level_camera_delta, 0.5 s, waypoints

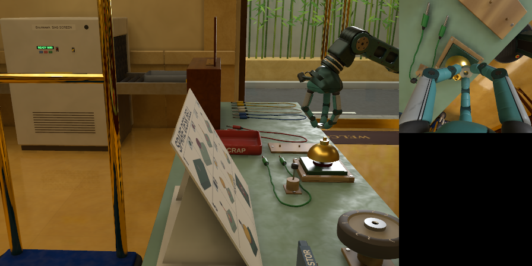R 353 306 1092, 0 100 0, 100 0 4, 22, tips 0 -18 152, 17 10 152, -17 10 152. Base. Camera 1323, 0 29 96, 100 0 0

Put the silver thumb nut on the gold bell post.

R497507454500500500486t500509496i489494495m511494495 B500500500
